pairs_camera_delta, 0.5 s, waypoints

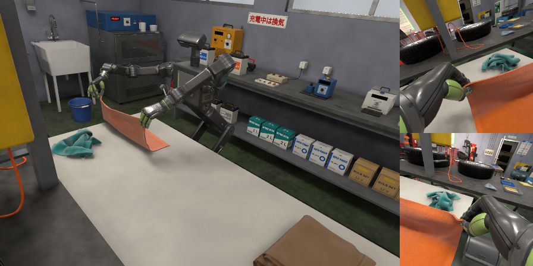R -624 -224 1526, 15 99 -4, -65 7 -76, 0, tips 17 37 122, 22 48 125, 5 43 123, -12 47 122, -28 84 110. L -286 -52 1248, -52 69 50, 65 -5 76, 0, tips 16 -38 124, 22 -51 126, 4 -49 126, -13 -47 122, -28 -49 109. Base. Camera 1549, 8 -88 -47

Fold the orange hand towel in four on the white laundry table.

R: position x=+0 y=+1 z=-1 thumb thumb_x=+5 thumb_y=+35 thumb_z=-20 index index_x=-4 index_y=-24 index_z=-14 middle middle_x=+1 middle_y=-9 middle_z=-5 ring ring_x=+0 ring_y=+1 ring_z=+0 | L: position x=+0 y=+1 z=+1 rotation rx=+0.5 ry=+0.5 rz=-0.6 thumb thumb_x=+6 thumb_y=-44 thumb_z=-27 index index_x=-4 index_y=+27 index_z=-15 middle middle_x=+2 middle_y=+14 middle_z=-8 ring ring_x=+0 ring_y=+0 ring_z=+0
